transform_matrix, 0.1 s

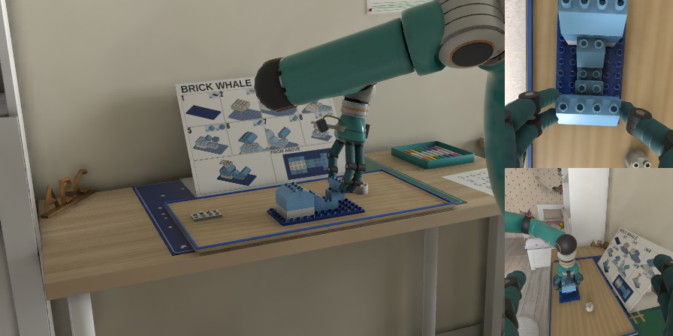R 397 -117 1121, 33 94 -12, 94 -32 6, 126, tips 0 -75 146, 12 74 147, -12 74 147. L 424 239 814, 2 24 -97, 100 -10 -1, 58, tips 0 37 145, 12 -38 146, -12 -38 146. Base. Camera -735 942 1228, 89 -38 -27, -41 -91 -5
right matrix: -0.017 0.945 0.327 0.397 0.135 -0.322 0.937 -0.117 0.991 0.060 -0.122 1.121; gripper: 0.126; thumb: 0.000 -0.075 0.146; index: 0.012 0.074 0.147; middle: -0.012 0.074 0.147
left matrix: 0.094 0.995 0.015 0.424 0.967 -0.095 0.237 0.239 0.238 -0.008 -0.971 0.814; gripper: 0.058; thumb: 0.000 0.037 0.145; index: 0.012 -0.038 0.146; middle: -0.012 -0.038 0.146
base: 0.000 0.000 0.000

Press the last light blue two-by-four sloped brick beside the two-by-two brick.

right matrix: -0.018 0.945 0.327 0.397 0.136 -0.322 0.937 -0.116 0.991 0.061 -0.122 1.122
left matrix: 0.094 0.996 0.014 0.424 0.967 -0.094 0.237 0.240 0.237 -0.009 -0.971 0.815; gripper: 0.061; thumb: 0.000 0.039 0.145; index: 0.012 -0.040 0.147; middle: -0.012 -0.040 0.146
